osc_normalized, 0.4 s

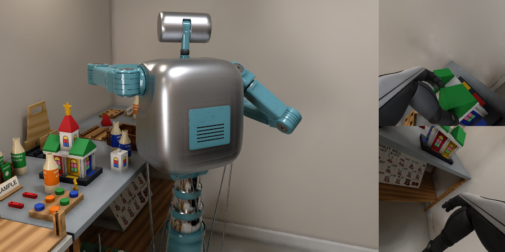R 249 -350 0, -9 0 -100, 100 0 -9, 96, tips 15 -12 123, 21 106 124, 4 106 125. L 539 -102 159, 7 -8 -99, -69 72 -11, 74, tips 15 -2 124, 21 -91 125, 5 -91 125. Base. Camera -1236 720 664, 82 -48 -31, -49 -87 4

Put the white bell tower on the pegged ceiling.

[0.000, 0.000, 0.000, 0.000, 0.000, 0.000, -1.00, 0.000, 0.000, 0.000, 0.000, 0.000, 0.000, 0.000, 0.000, 0.000, 0.000, 0.000, 0.227, 0.000, 0.000, 0.000, -0.52, 0.000, 0.000, 0.000, 0.000, 0.000, 0.000, 0.000, 0.000, 0.000, 0.000, 0.000, 0.000]
